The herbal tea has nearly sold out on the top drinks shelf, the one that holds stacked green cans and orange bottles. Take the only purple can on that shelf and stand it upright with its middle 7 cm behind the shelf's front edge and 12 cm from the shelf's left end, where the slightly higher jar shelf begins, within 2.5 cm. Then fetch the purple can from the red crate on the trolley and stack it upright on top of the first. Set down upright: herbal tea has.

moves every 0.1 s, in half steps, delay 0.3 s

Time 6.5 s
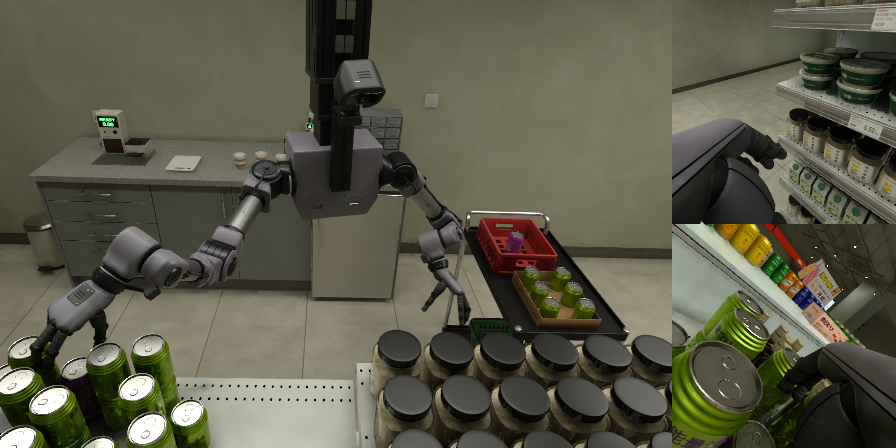C531 R382664398471594482448469420082t515499624i525595626m505595625r489540566l473538560e427675488 L590730503473583451412499547096t515512623i526395624m505394625r484394622l460398603e615718608

hold
R500520500
R500540502
R501550504
R500546502498500498500
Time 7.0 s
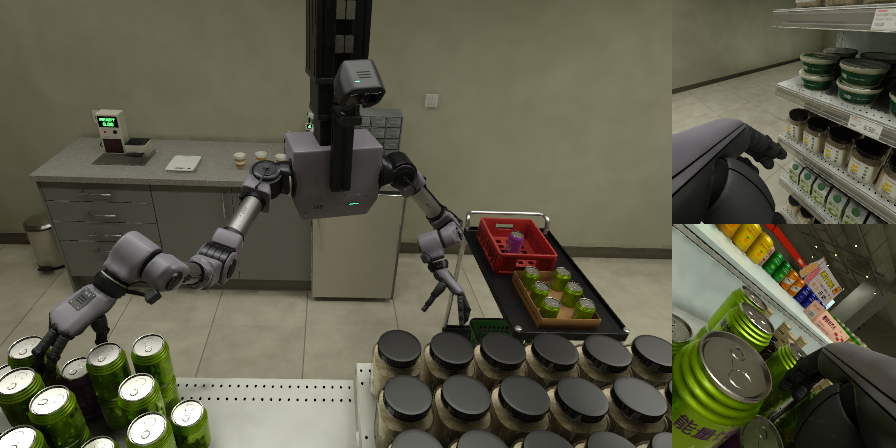C531 R382666398472594482448469420082t515499624i525595626m505595625r489540566l473538560e426676489 L590730503473583451412499547096t515512623i526395624m505394625r484394622l460398603e615718608

R498538500
R498528502
R500516502
hold
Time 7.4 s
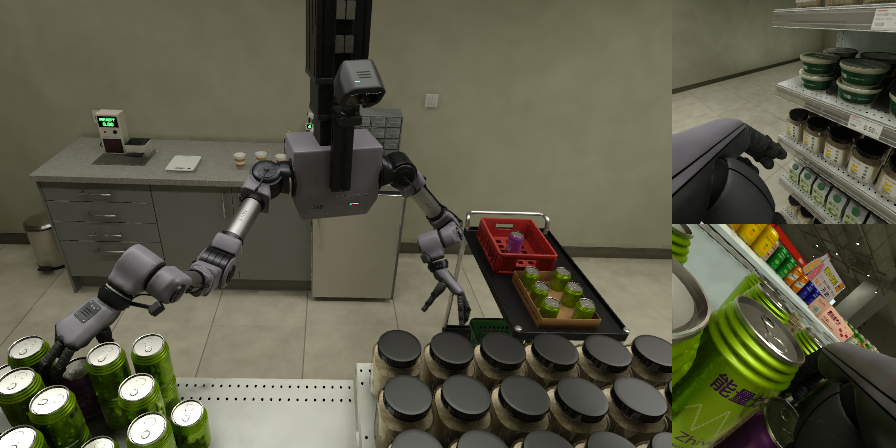C531 R382675398472594481448469421082t515499624i525595626m505595625r489540566l473538560e425683492 L590730503473583451412499547096t515512623i526395624m505394625r484394622l460398603e615718608

hold
hold
hold
Rt500503500i500499500m500498500
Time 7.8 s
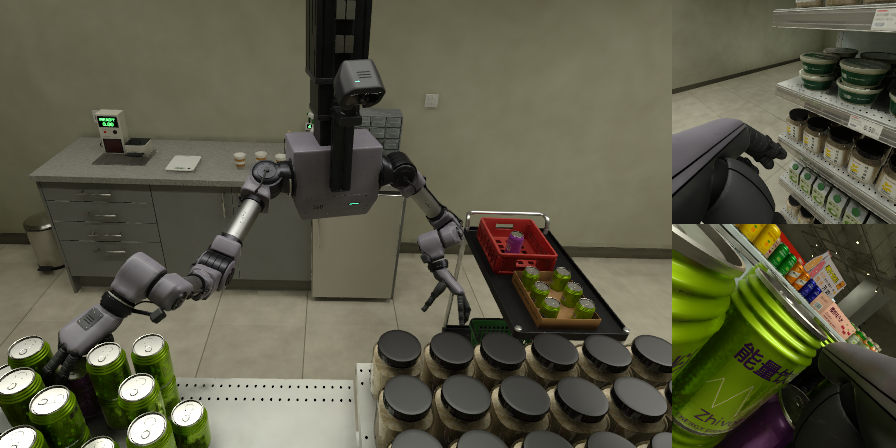C531 R382679399472594481448468421082t515499624i525595626m505595625r489540566l473538560e424686493 L590730503473583451412499547096t515512623i526395624m505394625r484394622l460398603e615718608

Rt500506500i500496500m500495500
Rt500506500m500495500
Rt500506500i500496500m500495500
Rt500506500i500496500m500495500
Rt500505500i500496500m500495500
Rt499500500i500496500m500495500
Ri500496500m500501500
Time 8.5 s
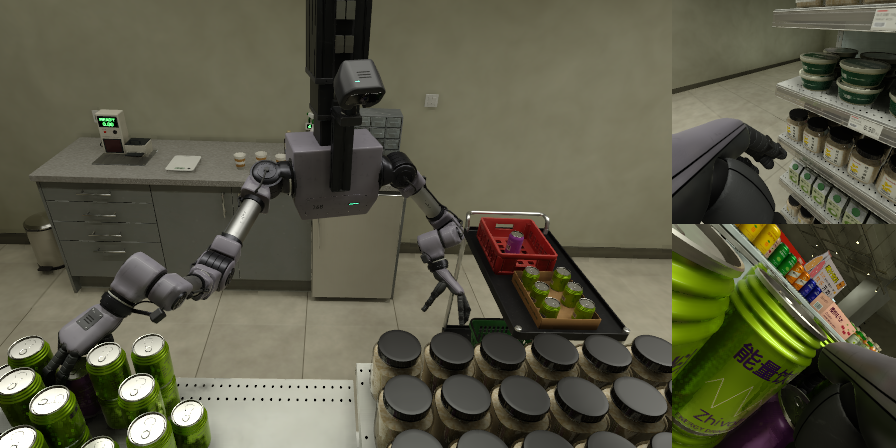C531 R382679399472594481448468421071t515505624i525591626m505590625r489540566l473538560e424686493 L590730503473583451412499547096t515512623i526395624m505394625r484394622l460398603e615718608

Ri500496500m500501500
Rt500501500i500501500m500499500
Rt501513500i500495500m500493499r500500499l500500499
Rt502526498i499489500m500487498r500500497l500500497
Rt502534495i499483499m500484497
Rm500484497r500500497l500500497
Rt503533494i499484498m500483497r500500497l500500498
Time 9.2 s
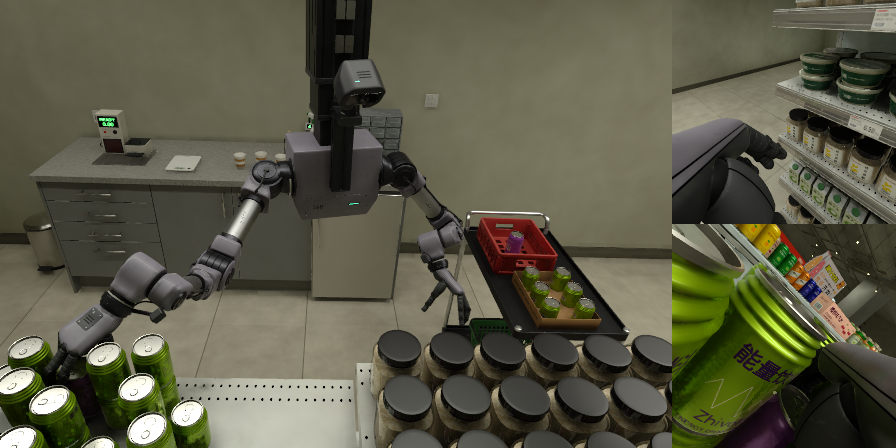C531 R382679399472594481448469421064t515508624i524586626m505586625r489540566l473538559e424686493 L590730503473583451412499547096t515512623i526395624m505394625r484394622l460398603e615718608

Rt503533494i499484498l500500498
Rr500500497l500500498
hold
Rr500501497l500501498
R498500498
hold
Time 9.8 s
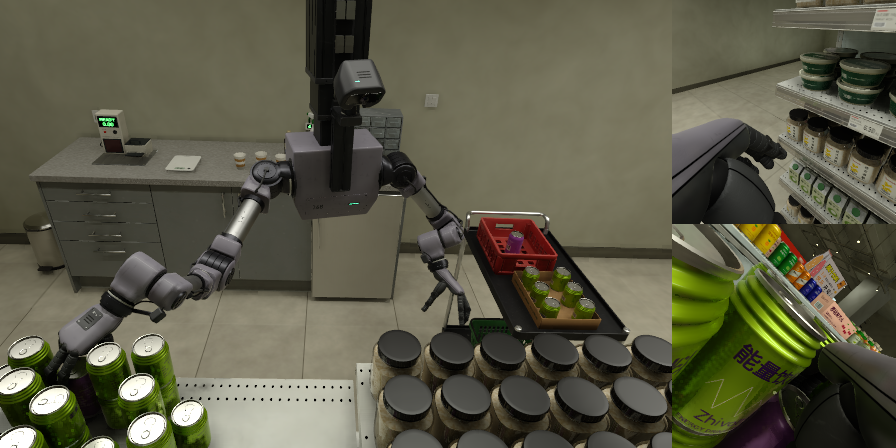C531 R382679399472594481448469421061t514509625i524584625m505585625r489540560l473538554e424686493 L590730503473583451412499547096t515512623i526395624m505394625r484394622l460398603e615718608

R498500498r500501498l500501498
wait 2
R501484506
R503470516
R509468535
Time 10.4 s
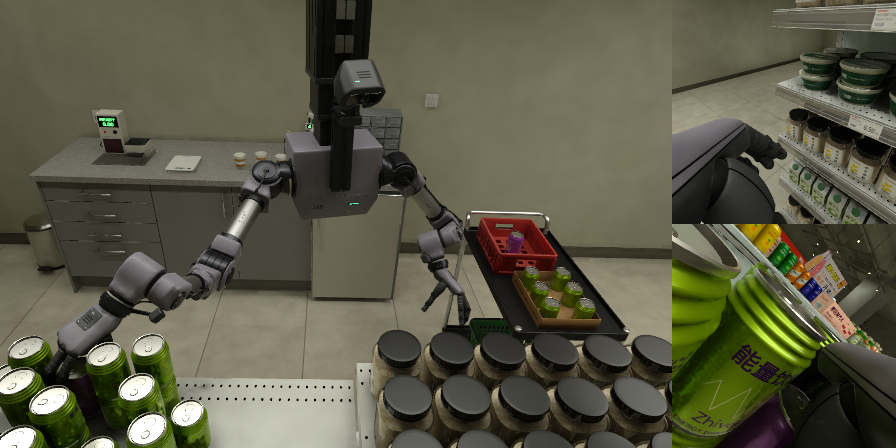C531 R382679399473594481448469421061t514509625i524584625m505585625r488542556l472539551e424685493 L590730503473583451412499547096t515512623i526395624m505394625r484394622l460398603e615718608

R515478554
R519488565
R520494567
R518494568
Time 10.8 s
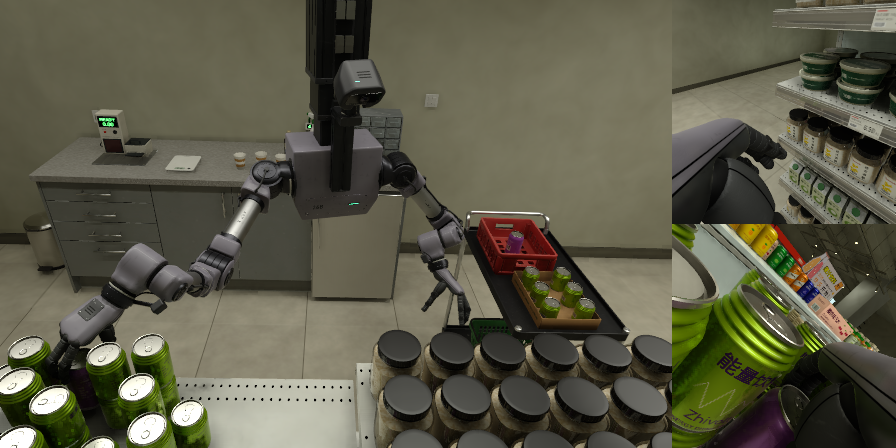C531 R383674402472594481448468421061t514509625i524584625m505585625r488542556l472539551e422686494 L590730503473583451412499547096t515512623i526395624m505394625r484394622l460398603e615718608

R518494566
R516494558502500500500
R513496544
R507498525t504534494r500501500l500501500
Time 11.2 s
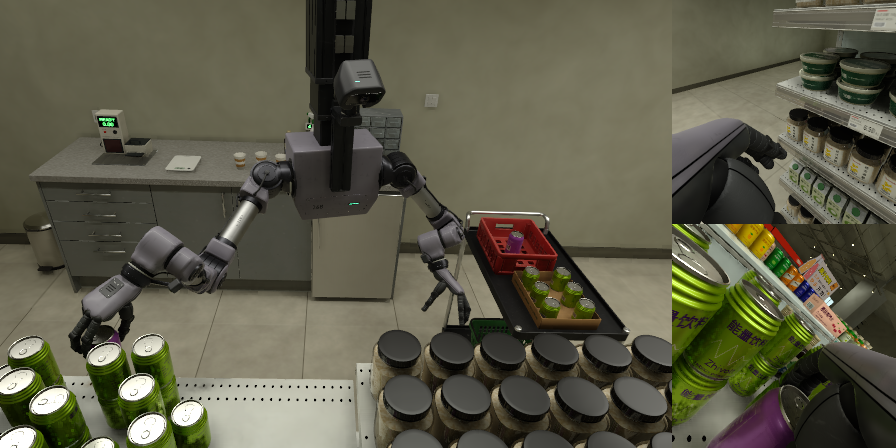C531 R387673417472594480448468421061t514509625i524584625m505585625r488542556l472539551e415694501 L590730504473583451412499547096t515512623i526395624m505394625r484394622l460398603e615718608

hold
hold
hold
R520496500500494500500
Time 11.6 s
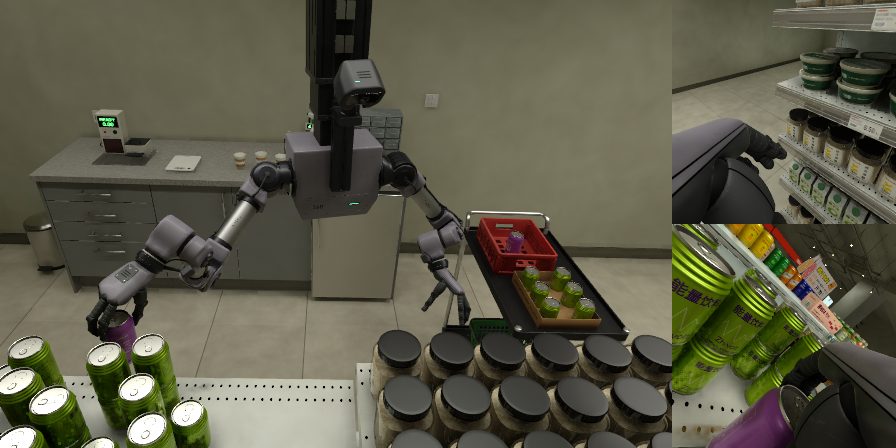C531 R389673426472594481448468421061t514508625i524584625m505585625r488542556l472539551e410698506 L590730504473583451412499547096t515512623i526395624m505394625r484394622l460398603e615718608

R543496501500486500500
R570496502500478500500
R588496500500472500500
R602494498500468500500
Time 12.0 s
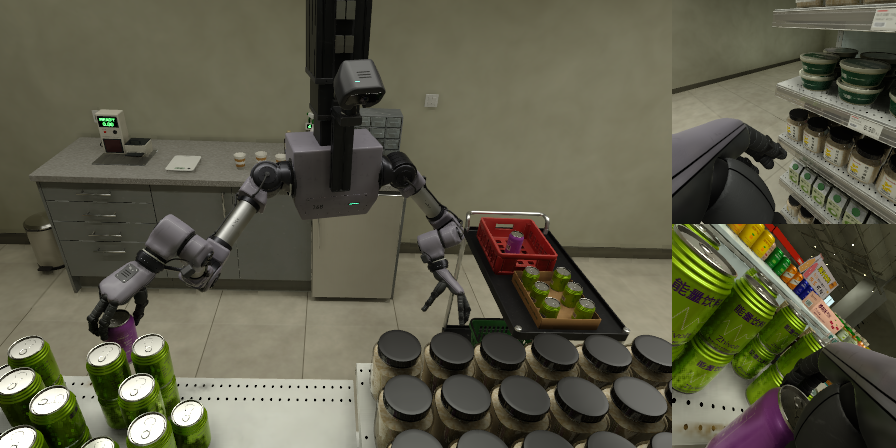C531 R391673426472594481449469420061t515508625i524584625m505585625r488543556l472540551e411698506 L589730503473583451412499547096t515512623i526395624m505394625r484394622l460398603e615718608

R607494494500466500500
R608496488500466498500
R605498483502466498500
R605496476500464500500
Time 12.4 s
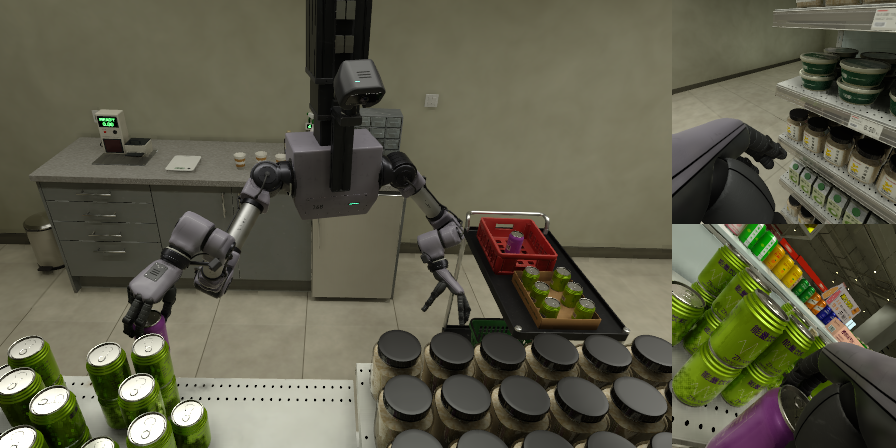C531 R409672426476594475466468411061t515508625i524584625m505585625r488543556l472540551e421702503 L590730504473583451412499547096t515512623i526395624m505394625r484394622l460398603e615718608

R602498471500466500500
R601498465500468500500
R598498460500470500500
R599498455500468498500
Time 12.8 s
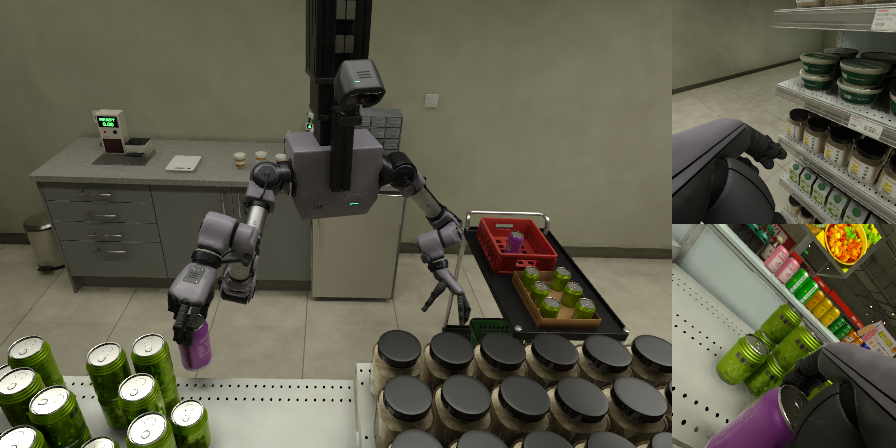C531 R432672423483594470490469406061t515508625i524584625m505585625r488543556l472540551e440704499 L590730503473583451412499547096t515512623i526395624m505394625r484394622l460398603e614718608

R597500454500468498500
R597500454500468500500
R595500456500470500500
R595500456500470498500
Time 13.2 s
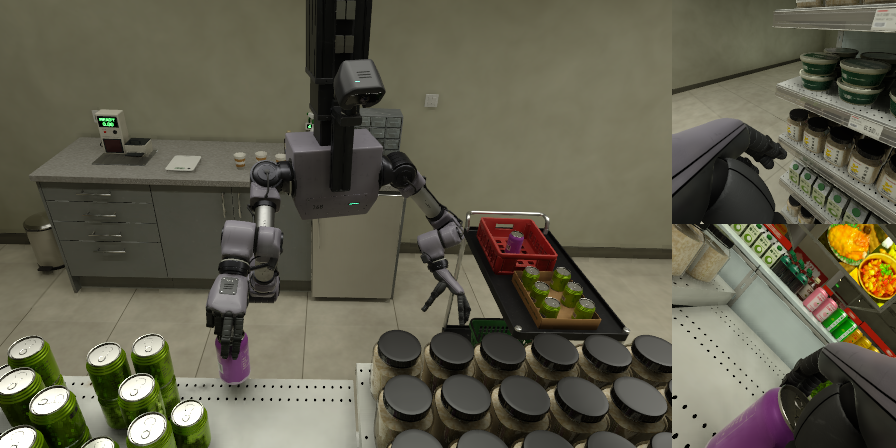C531 R455672414491594468513469406061t515508625i524584625m505585625r488543556l472540551e456700496 L590730503473583451412499547096t515512623i526395624m505394625r484394622l460398603e614718608

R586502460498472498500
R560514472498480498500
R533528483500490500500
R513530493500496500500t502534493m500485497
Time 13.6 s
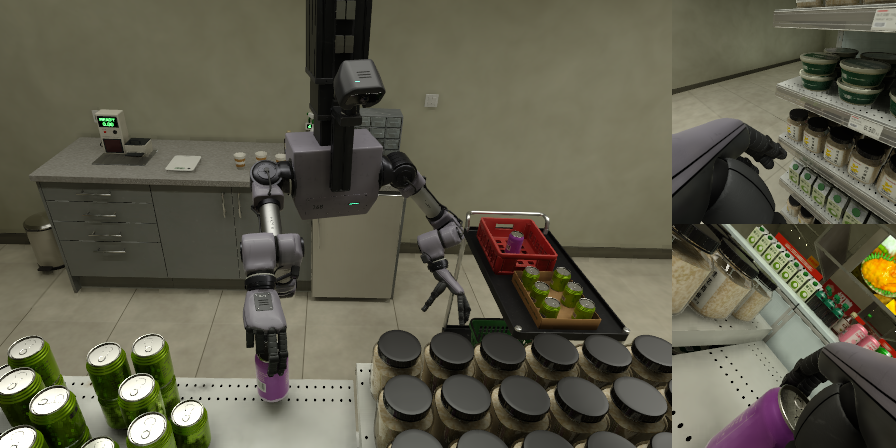C531 R476672404498594467534470411061t515508625i524584625m505585625r488543556l472540551e468694494 L590730503473583451412499547096t515512623i526395624m505394625r484394622l460398603e614718608

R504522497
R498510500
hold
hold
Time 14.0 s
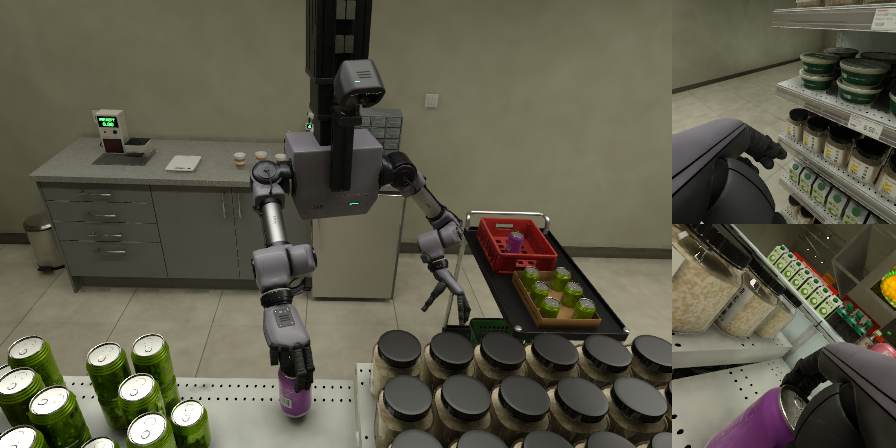C531 R485677400502594467543469415061t515508625i524584625m505585625r488543556l472540551e471693495 L590730504473583451412499547096t515512623i526395624m505394625r484394622l460398603e615718608

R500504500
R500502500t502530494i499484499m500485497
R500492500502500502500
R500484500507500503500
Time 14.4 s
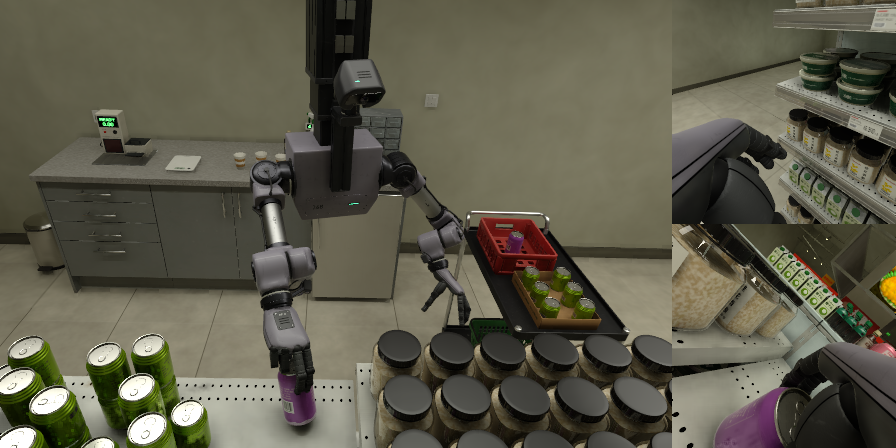C531 R485678400502594466543469415058t514511624i524584625m505584625r488543556l472540551e471694495 L590730503473583451412499547096t515512623i526395624m505394625r484394622l460398603e615718608

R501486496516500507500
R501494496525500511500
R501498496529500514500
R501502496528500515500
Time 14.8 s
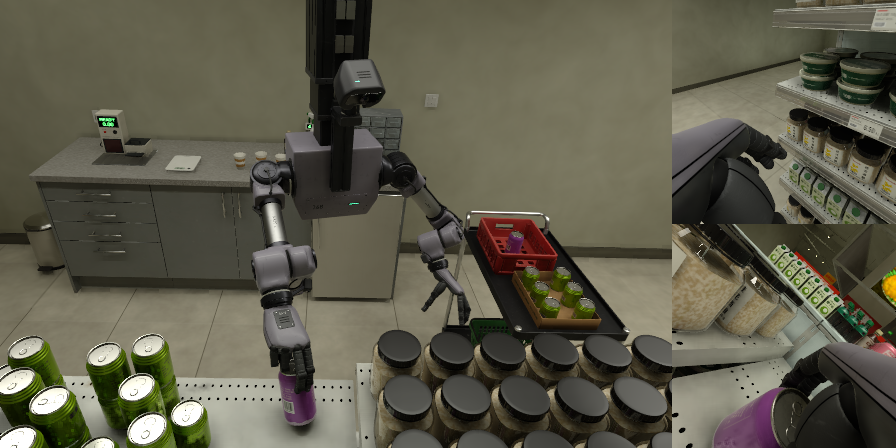C531 R485677400501595468543471415058t514511624i524585625m505584625r488543556l472540551e471692494 L590730503473583451412499547096t515512623i526395624m505394625r484394622l460398603e615718608

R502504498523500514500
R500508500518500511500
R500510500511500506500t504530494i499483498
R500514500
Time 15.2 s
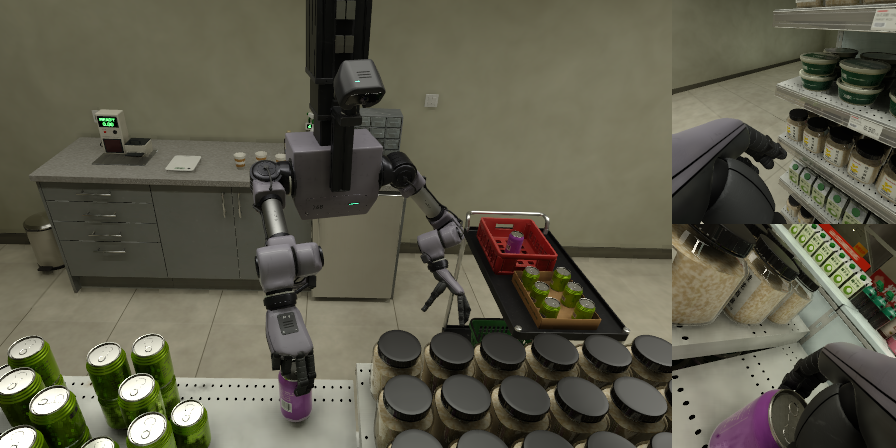C531 R485677400492599487545492411058t514511624i524585626m505584625r488543556l472540551e473680489 L590730503473583451412499547096t515512623i526395624m505394625r484394622l460398603e615718608

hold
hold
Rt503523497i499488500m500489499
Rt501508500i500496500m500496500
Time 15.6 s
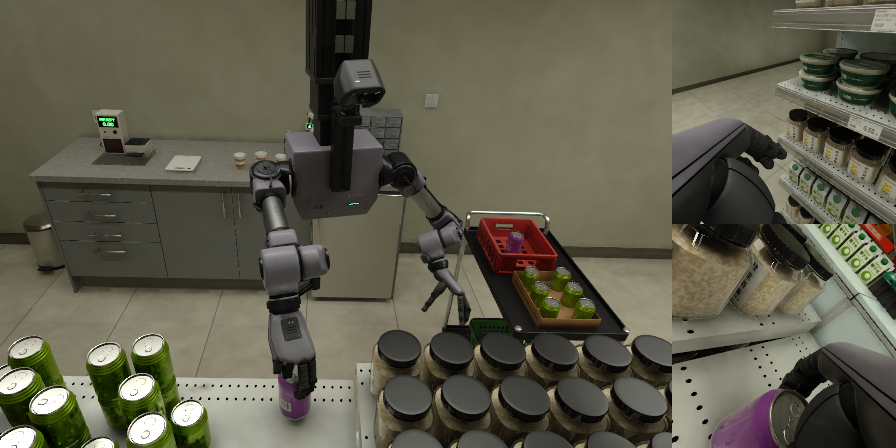C531 R485677399487599495545502411058t514511624i524584625m505584625r488543556l472540551e474674488 L590730503473583451412499547096t515512623i526395624m505394625r484394622l460398603e615718608

Rt500499500i500501500m500501500
hold
Ri500501500m500501500
Rt500499500
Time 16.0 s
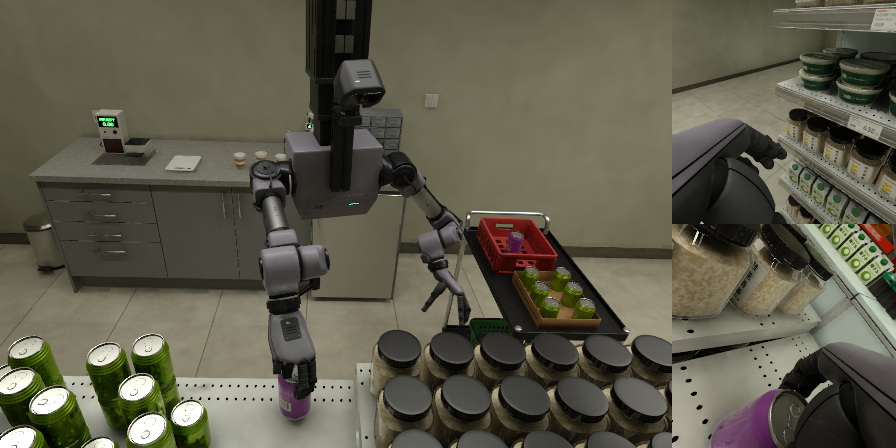C531 R485677400487599495545502411060t514510624i524585625m505584625r488543556l472540551e474674488 L590730503473583451412499547096t515512623i526395624m505394625r484394622l460398603e615718608

Rt500497500i500502500m500502500
Rt500492500i501506500m500506500r500499503l500499502
Rt501491500i501510500m500511500r500498506l500499504
Rt501491500i501510500m500511500r500497507l500499504
Ri501506500m500506500r500499505l500499505
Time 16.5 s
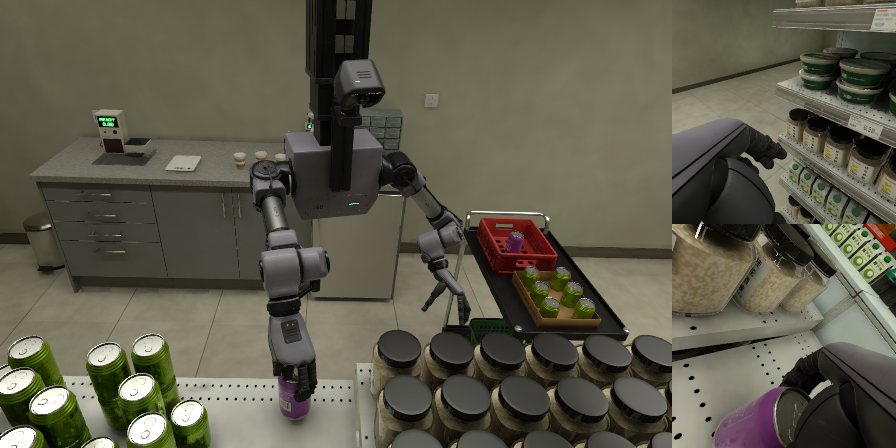C531 R485679400487599496545503411064t514508624i524587625m505587625r488543556l472540551e474675488 L590730503473583451412499547096t515512623i526395624m505394625r484394622l460398603e615718608

Ri500501500m500501500r500500504l500499504
Ri500498500m500498500r500500503l500499504
hold
hold
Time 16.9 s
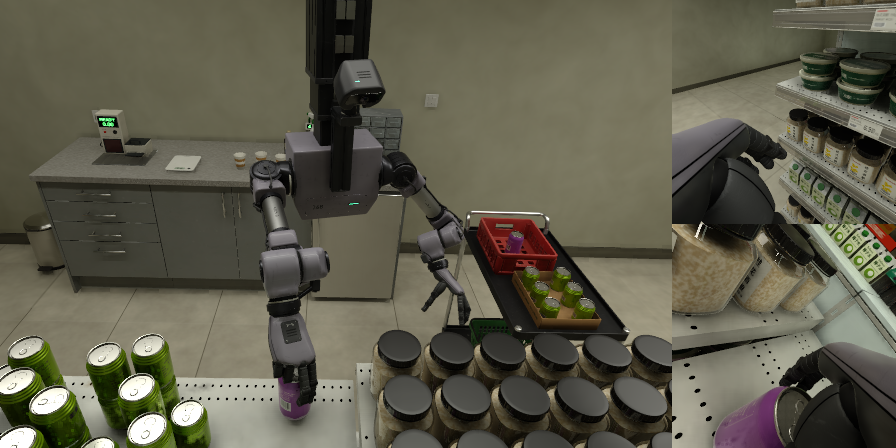C531 R485679400487599496545503411086t515498624i525598625m505598625r489540563l473539556e474675488 L590730503473583451412499547096t515512623i526395624m505394625r484394622l460398603e615718608

hold
R500490500t500497500i500503500m500503500
R500476500i500504500m500504500
R500458500t500497500
R500444500
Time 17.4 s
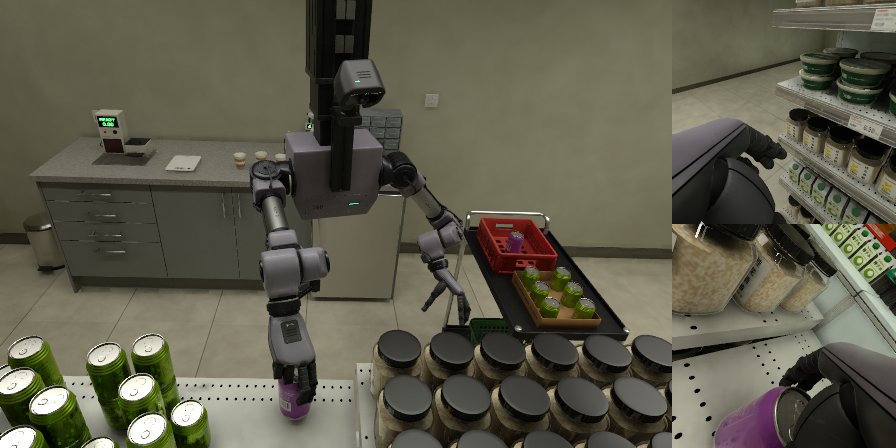C531 R485679400487599496545503411085t515497624i525596625m505596625r489540566l473538559e474675488 L590730503473583451412499547096t515512623i526395624m505394625r484394622l460398603e615718608

R500424500500504498500
R498414500499508494500
R498422500497516486500
R498436500496524482500
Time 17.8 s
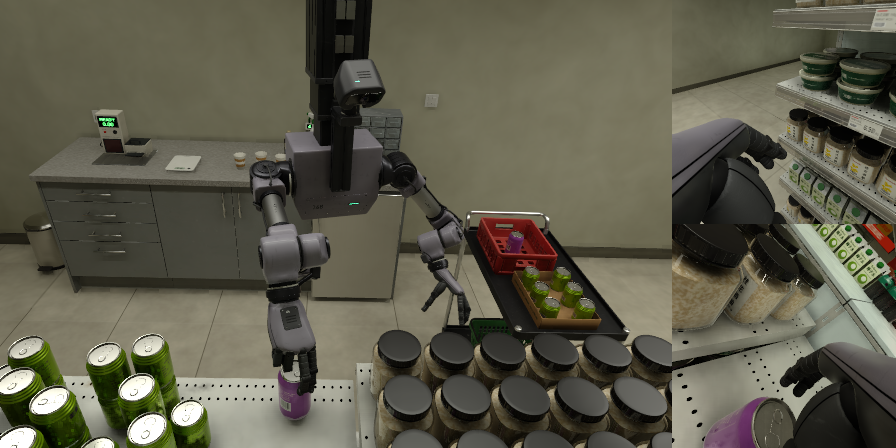C531 R485669400487599497545503411092t515493624i525600625m505600625r489540566l473538559e475668487 L590730503473583451412499547096t515512623i526395624m505394625r484394622l460398603e615718608

R498450500496528480500
R498458500496528480500
R496460501496528478500
R496462501496528478500
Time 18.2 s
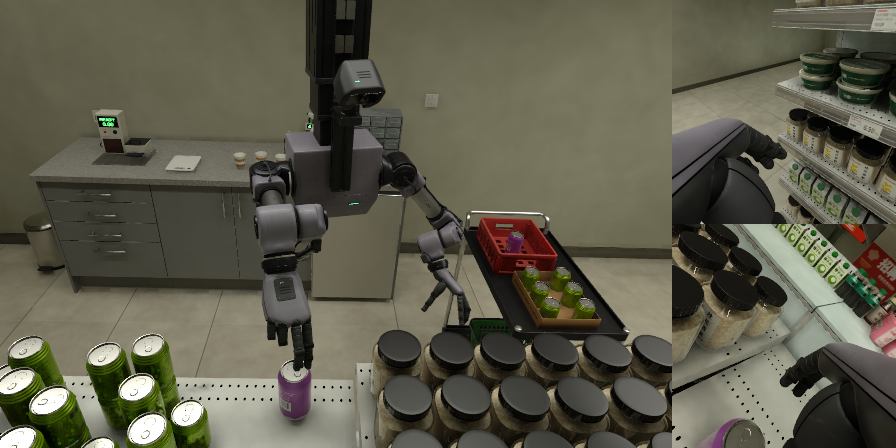C531 R485653400497600496532497405092t515493624i525600625m505600625r489540566l473538559e474657485 L590730503473583451412499547096t515512623i526395624m505394625r484394622l460398603e615718608

R496460501496528480500
R498462500496528480500
R498462502496528480500
R498466502496524482500
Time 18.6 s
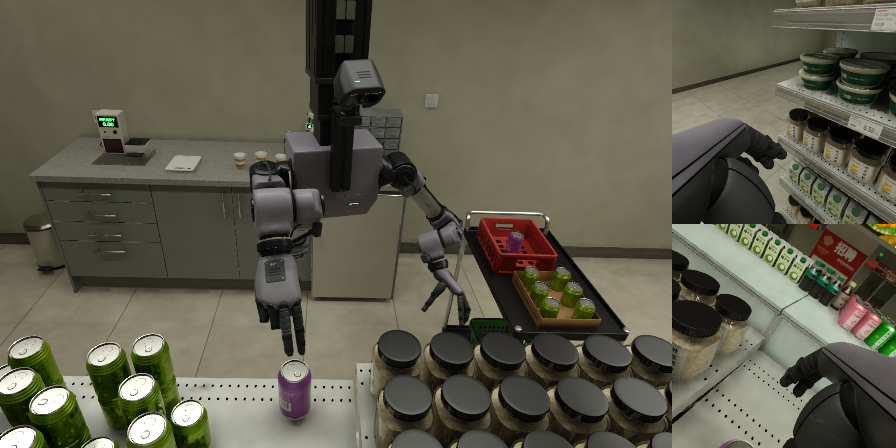C531 R485644400511599492510491401092t515493624i525600625m505600625r489540566l473538559e474655485 L590730503473583451412499547096t515512623i526395624m505394625r484394622l460398603e615718608

R498472500497518486500
R498480500498514490500
R500490500499508496500
hold
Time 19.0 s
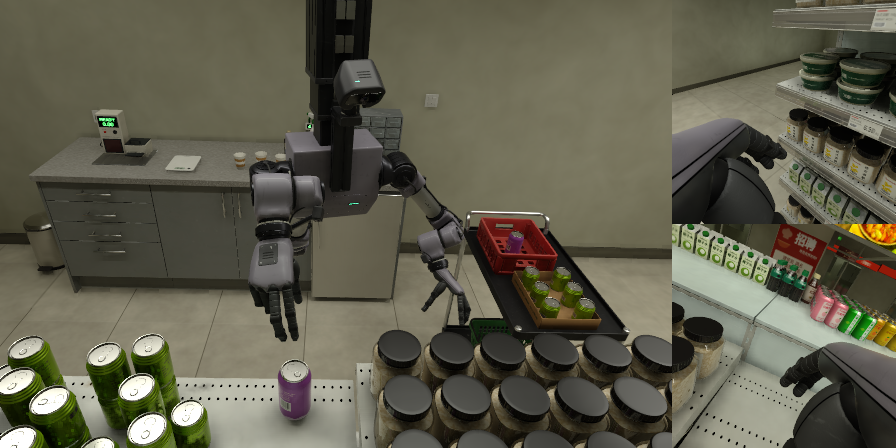C531 R485636400523596486489488401092t515493624i525600625m505600625r489540566l473538559e474653485 L590730503473583451412499547096t515512623i526395624m505394625r484394622l460398603e615718608

hold
hold
B500501501
B498504505
B495510510
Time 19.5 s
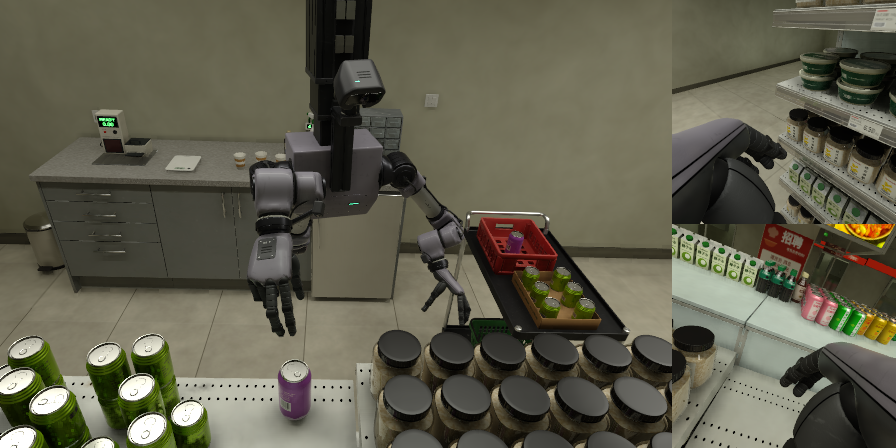C531 R485634400525596484484488402092t515493624i525600625m505600625r489540566l473538559e475652485 L590730503473583451412499547096t515512623i526395624m505394625r484394622l460398603e615718608

B492517516
B490522521
B487527526
B485532531
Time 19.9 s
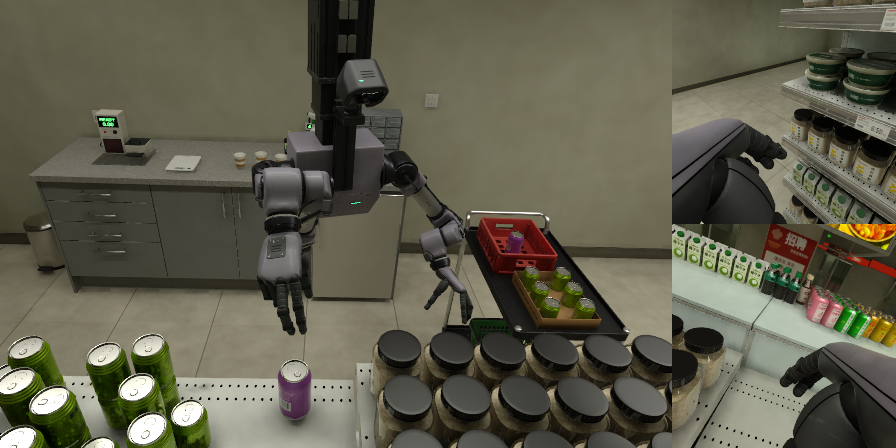C531 R491634402525596485486488402092t515493624i525600625m505600625r489540566l473538559e478652486 L593730507474583451411499545096t515512623i526395624m505394625r484394622l460398603e616718611

B482537535
B480541539
B477546544
R500502502500500498500 B475550549
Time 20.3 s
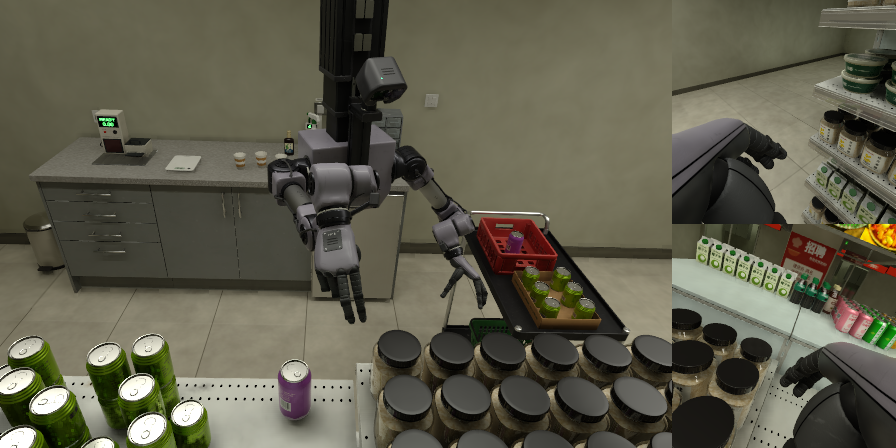C531 R517634410526596487494488401092t515493624i525600625m505600625r489540566l473538559e496652493 L611730524478583449407499537096t515512623i526395624m505394625r484394622l460398603e624718628

B474553552
B472556555
B470558557
B469560558
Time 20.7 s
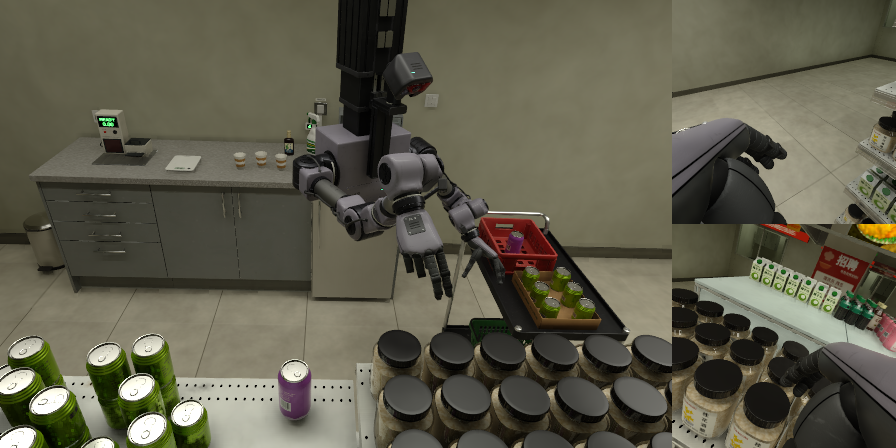C531 R559634429528595490508488401092t515493624i525600625m505600625r489540566l473538559e524652507 L636730555485583446403499525096t515512623i526395624m505394625r484394622l460398603e634718658

B468562560
B467564563
B466566565
B466566565
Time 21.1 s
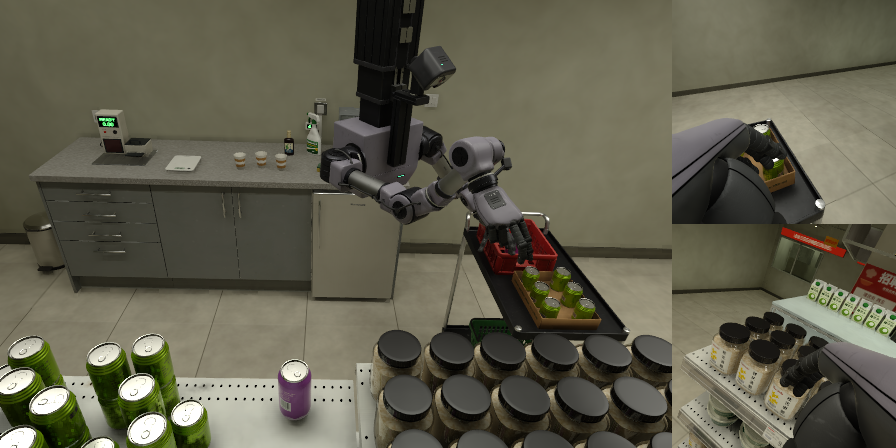C531 R607634461529595495525488404092t515493624i525600625m505600625r489540566l473538559e559652531 L661730598495583444400499507096t515512623i526395624m505394625r484394622l460398603e642717699

B467564563
B467565564
B467565563
R500500502 B467564562
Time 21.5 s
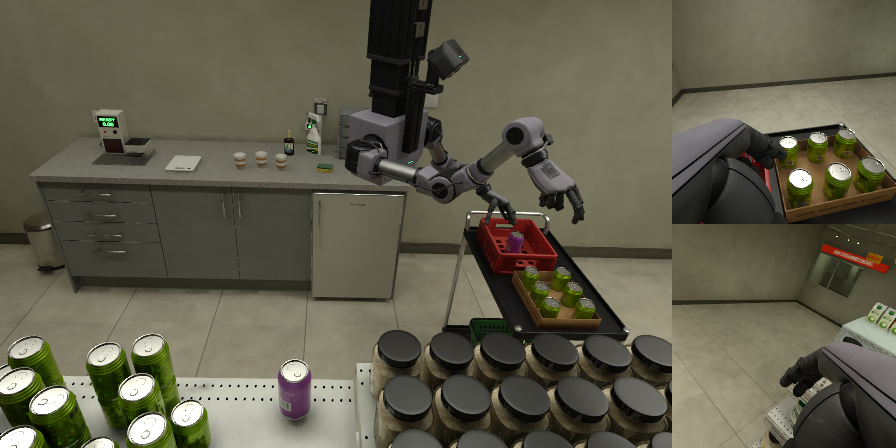C531 R654634506530595501543488411092t515493624i525600625m505600625r489540566l473538559e593652565 L681730650506583444401499488096t515512623i526395624m505394625r484394622l460398603e642717745

B468562561
B470559558
B472556554
B473553552
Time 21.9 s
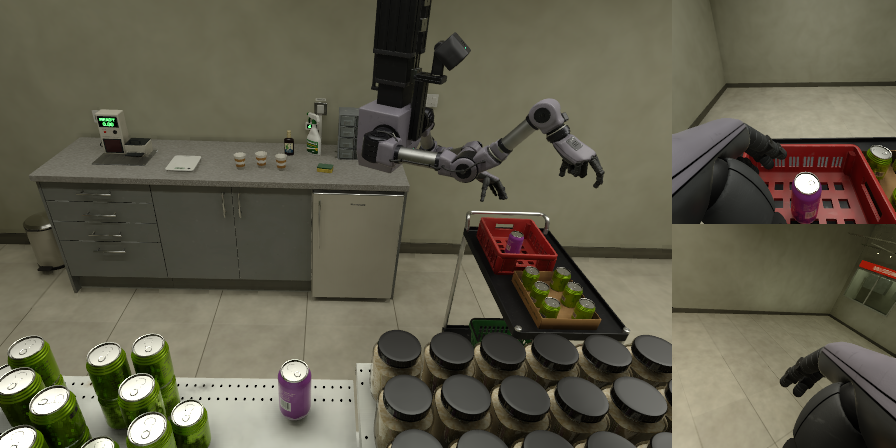C531 R690634557529595507559488420092t515493624i525600625m505600625r489540566l473538559e619652604 L689730704516583446405499470096t515512623i526395624m505394625r484394622l460398603e633717790

B475549548
B477546545
B480542540
B482538536
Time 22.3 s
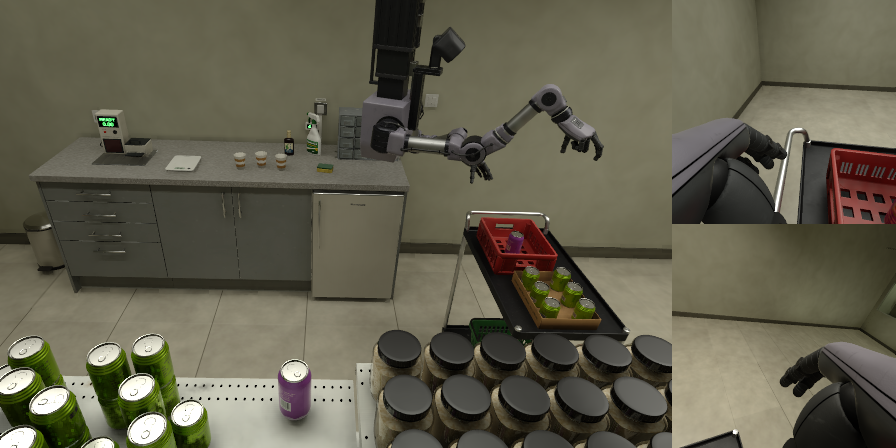C531 R713634607528595512571488431092t515493624i525600625m505600625r489540566l473538559e635652642 L688730752525583450411499454096t515512623i526395624m505394625r484394622l460398603e618717828

B484533532
B487527527
B490523522
B492518517
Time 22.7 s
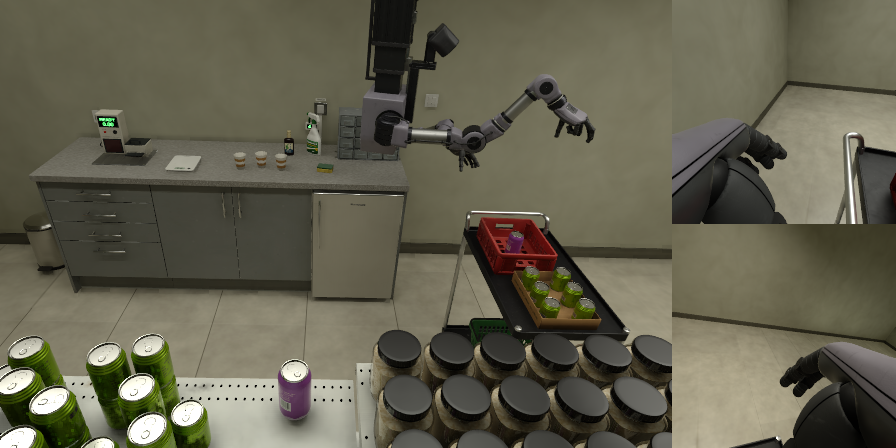C531 R724634645526595515579488440092t515493624i525600625m505600625r489540566l473538559e643652673 L682730786530583453417499444096t515512623i526395624m505394625r484394622l460398603e603718855

B495512511
B497506506
hold
hold
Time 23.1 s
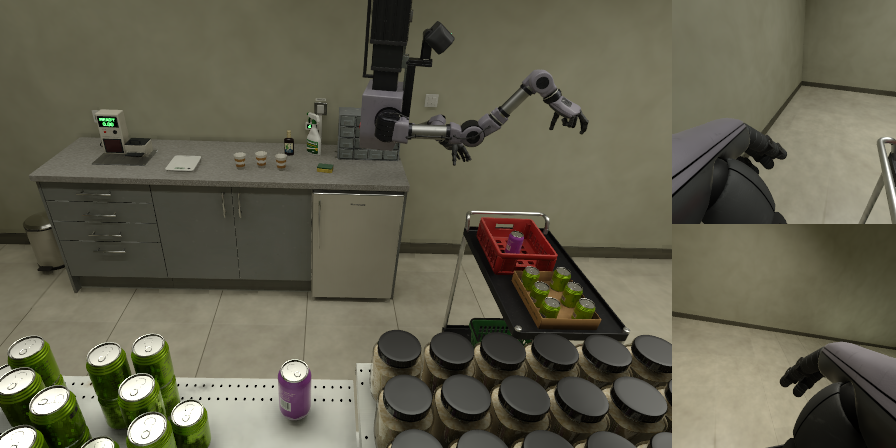C531 R728634665525595516582488445092t515493624i525600625m505600625r489540566l473538559e646652690 L678730803533583455421499439096t515512623i526395624m505394625r484394622l460398603e593718868

hold
hold
hold
R493522504502504498500
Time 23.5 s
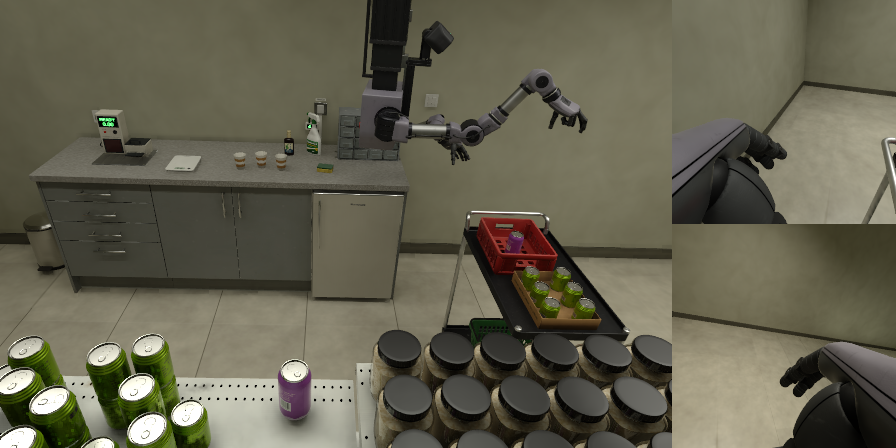C531 R728634666525595516583488445092t515493624i525600625m505600625r489540566l473538559e646652692 L677730804533583455421499439096t515512623i526395624m505394625r484394622l460398603e591718870

R487548505505508497500
R479576508507512496500
R473592510509514494500
R470604512511516494500
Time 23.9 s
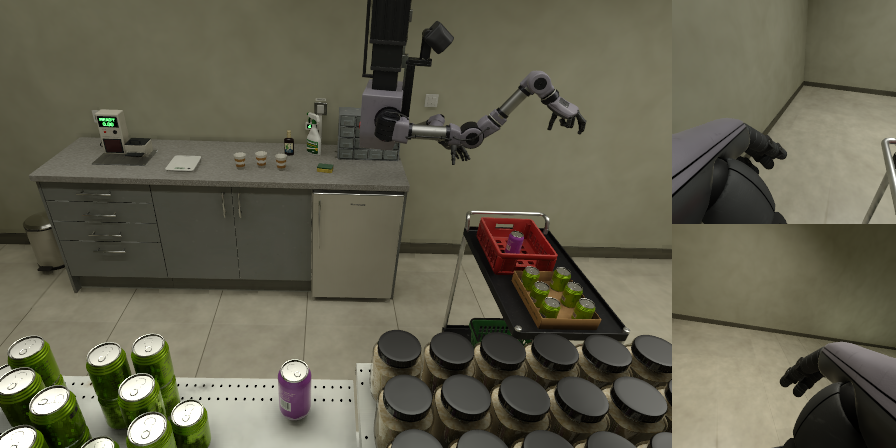C531 R727637667527595517582487444092t515493624i525600625m505600625r489540566l473538559e646655692 L677730804534583455421499439096t515512623i526395624m505394625r484394622l460398603e592718870

R470610512511518494500
R470608514511518494500
R470608514511516494500
R470610514511516494500
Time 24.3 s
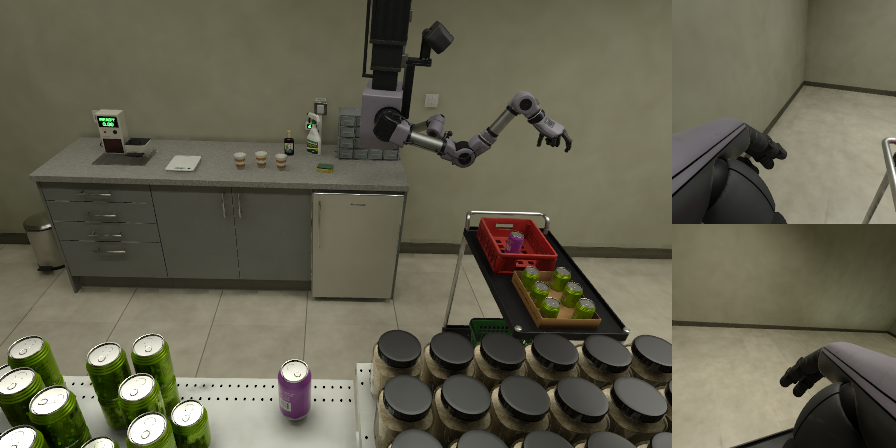C531 R722657669533592520574488434092t515493624i525600625m505600625r489540566l473538559e643677695 L677730804533583455421499439096t515512623i526395624m505394625r484394622l460398603e592718870

R470610512511518494500
R470608512511518494500
R468610515511518494500
R470608512511516494500
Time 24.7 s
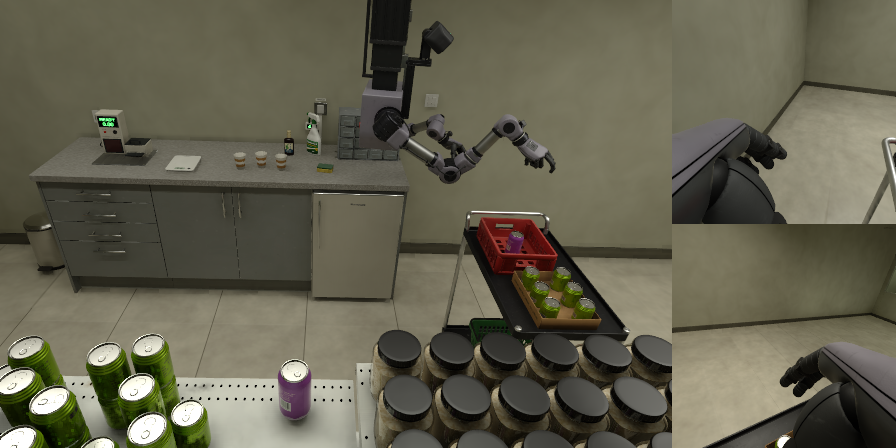C531 R716680672541588523564490424092t515493624i525600625m505600625r489540566l473538559e633700701 L677730804533583455421499439096t515512623i526395624m505394625r484394622l460398603e592718870

R470610512511516492500
R468608513511518492500
R470602514509518494500
R484564509505510497500
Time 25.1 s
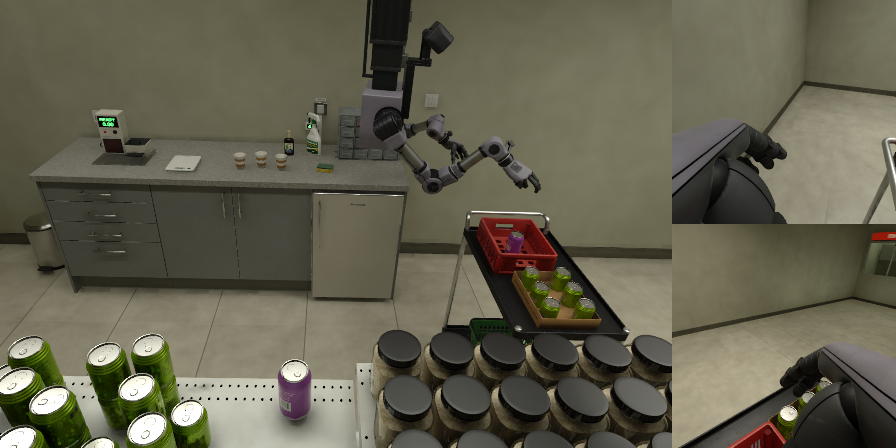C531 R709704675549584524553493416092t515493624i525600625m505600625r489540566l473538559e619717709 L677730804533583455421499439096t515512623i526395624m505394625r484394622l460398603e592718870

R495524503
hold
R500500500500500500500
hold
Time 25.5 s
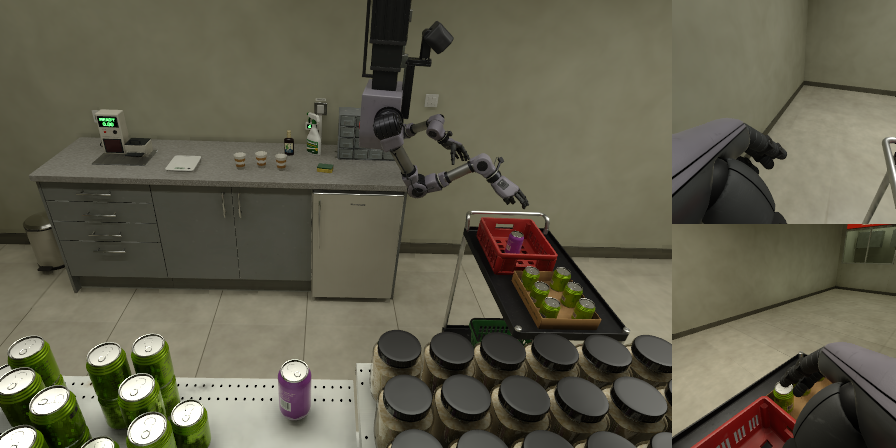C531 R705721677555581523544496411092t515493624i525600625m505600625r489540566l473538559e604727716 L677730804533583455421499439096t515512623i526395624m505394625r484394622l460398603e592718870

hold
hold
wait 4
R504518499502498500500
R508540498502494500500
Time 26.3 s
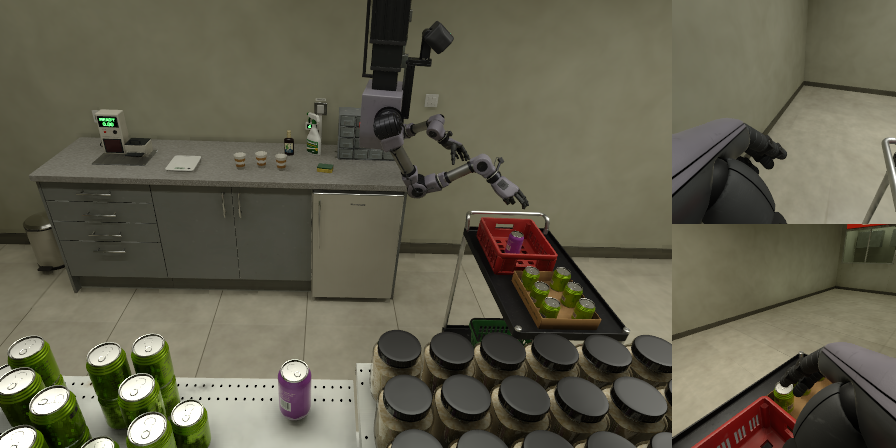C531 R705721677555580523544496411092t515493624i525600625m505600625r489540566l473538559e604727716 L677730804534583455421499439096t515512623i526395624m505394625r484394622l460398603e591718870

R510564498504488499500
R512582498504486497500
R513592495504484497500
R515596495505484497500
